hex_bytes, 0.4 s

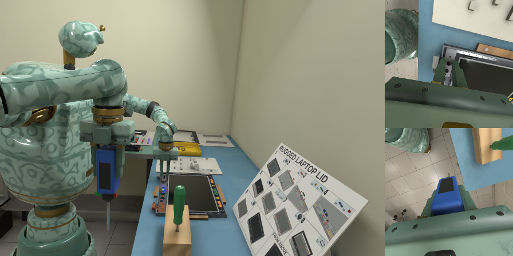R -180 241 570, 0 100 0, 100 0 -4, 42. L -94 462 1108, 0 100 1, 100 0 7, 15. Base. Camera 488, 2 21 98, 100 -7 0

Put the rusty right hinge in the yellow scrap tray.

800800800800800800B5A6C17E15C1800800800DC5800800800
